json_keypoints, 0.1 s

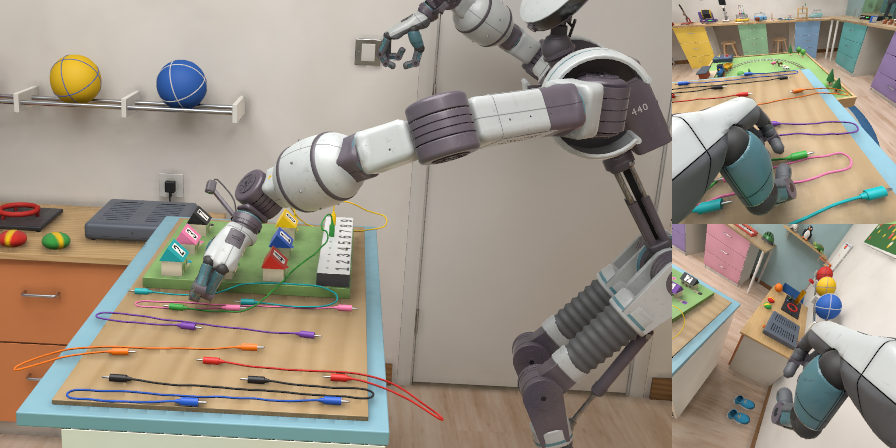R 523 -457 401, -1 1 -100, 100 0 -1, 8, tips 24 38 133, 27 78 136, 8 54 93. L 878 512 34, 48 6 -87, 15 -99 1, 8, tips 24 -38 134, 26 -78 135, 9 -54 93. Base. Camera 457 2134 688, 8 -96 -28, -99 -10 5
{"right": {"points": [523.2, -457.4, 521.3, 508.6, -456.7, 401.4, 536.6, -456.7, 401.2], "thumb": [24.4, 38.0, 133.3], "index": [26.5, 78.4, 135.6], "middle": [8.5, 54.2, 92.8]}, "left": {"points": [820.4, 504.3, 139.3, 880.2, 498.0, 34.6, 876.1, 525.3, 34.2], "thumb": [24.4, -38.2, 133.6], "index": [26.1, -78.5, 135.2], "middle": [8.7, -54.0, 93.2]}, "base": [0.0, 0.0, 0.000]}

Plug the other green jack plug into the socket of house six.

{"right": {"points": [523.3, -457.3, 521.3, 508.8, -456.7, 401.3, 536.6, -456.7, 401.2], "thumb": [24.4, 38.7, 132.6], "index": [26.6, 78.3, 135.6], "middle": [8.4, 54.3, 92.1]}, "left": {"points": [834.4, 515.8, 128.4, 893.9, 513.2, 23.6, 890.1, 535.4, 23.3], "thumb": [24.4, -42.2, 132.1], "index": [26.1, -76.9, 134.7], "middle": [8.7, -54.0, 92.3]}, "base": [0.0, -0.1, 0.000]}
